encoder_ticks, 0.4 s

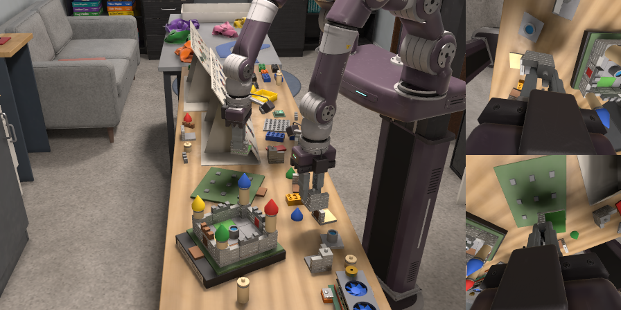R joints -21 43 22 80 -1 35 62, 477 -28 147, -2 -1 -100, -65 -76 2, 11. L joints 8 33 30 102 -1 14 78, 407 238 125, 1 0 -100, 100 -9 1, 25. Torso joints 804. Base. Camera 974 1058 770, -35 -80 -48, -91 40 0
1806,2542,2303,2959,2041,2447,2755,11,2137,2420,2392,3211,2041,2211,2930,25,804,0,0,2048

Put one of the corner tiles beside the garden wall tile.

1792,2797,2198,2683,2046,2561,2781,0,2138,2420,2391,3210,2036,2214,2935,0,804,0,0,2048
